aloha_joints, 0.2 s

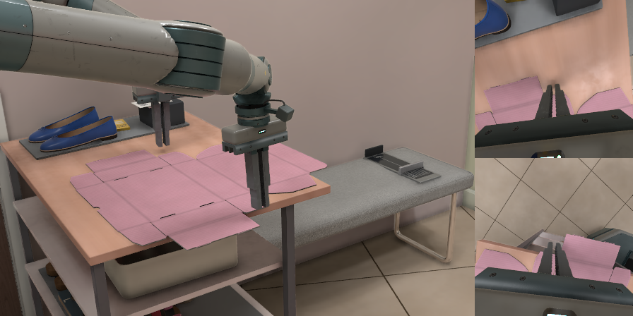R joints 77 11 -100 63 80 -76 -46, 705 -67 778, 1 -7 -100, -98 -19 1, 8. L joints 87 44 -119 78 91 -61 -56, 659 407 777, 0 7 -100, 100 -1 0, 8. Torso joints 731. Base. Camera 178 -1142 1331, 38 85 -36, 90 -42 -5
[1.515, 0.774, -2.084, 1.362, 1.586, -1.060, -0.969, 0.06, 1.335, 0.195, -1.741, 1.102, 1.405, -1.327, -0.809, 0.06, 0.731, 0.000, 0.000, 0.000]

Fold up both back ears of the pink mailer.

[1.490, 0.758, -2.080, 1.337, 1.585, -1.047, -0.965, 0.07, 1.320, 0.164, -1.739, 1.035, 1.401, -1.311, -0.865, 0.07, 0.731, 0.000, 0.000, 0.000]
